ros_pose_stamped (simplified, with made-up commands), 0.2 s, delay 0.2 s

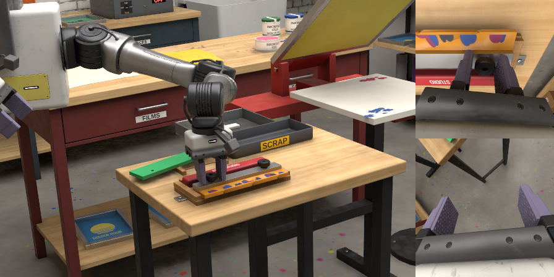R 492 57 198, 5 63 -77, 98 -19 -9, 94. L 572 461 52, 0 1 -100, 15 -99 -1, 34. Camera 1976 240 608, -94 15 -32, 17 98 -6
right_pose: {position: {x: 0.4917, y: 0.0569, z: 0.1983}, orientation: {x: -0.736, y: -0.587, z: -0.233, w: 0.245}}
right_gripper: {position: 0.0940}
left_pose: {position: {x: 0.5719, y: 0.4608, z: 0.0516}, orientation: {x: -0.997, y: -0.077, z: 0.000, w: 0.005}}
left_gripper: {position: 0.0345}

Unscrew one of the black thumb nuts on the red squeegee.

right_pose: {position: {x: 0.4917, y: 0.0570, z: 0.1983}, orientation: {x: -0.736, y: -0.587, z: -0.233, w: 0.246}}
left_pose: {position: {x: 0.5719, y: 0.4606, z: 0.0513}, orientation: {x: -0.930, y: 0.369, z: 0.002, w: 0.003}}
